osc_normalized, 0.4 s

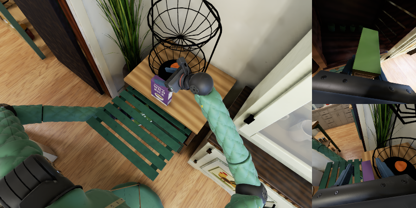R 658 248 1029, 1 84 -54, 100 -1 0, 68. L 565 365 566, 69 -52 -50, -54 -83 13, 45. Camera 278 -24 1731, 33 27 -91, 63 -78 0

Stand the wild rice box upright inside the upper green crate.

[0.005, 0.007, -0.128, -0.005, 0.006, 0.019, -0.12, 0.043, -0.189, -0.016, -0.001, -0.028, 0.121, 0.24]
